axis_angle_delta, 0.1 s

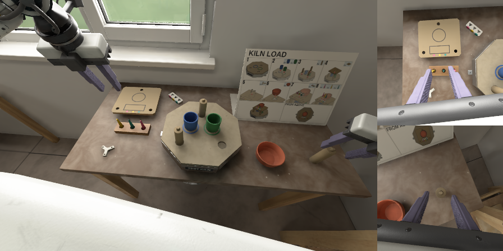R 453 -406 116, 28 -11 -95, -37 -93 0, 57. L 452 349 237, 30 8 -95, 26 -97 0, 42. Base. Camera 142 16 524, 59 13 -80, 22 -98 0

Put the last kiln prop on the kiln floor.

right position: 0.1 0.0 -0.2
left position: 0.0 0.0 0.0
base: 0.0 0.0 0.0
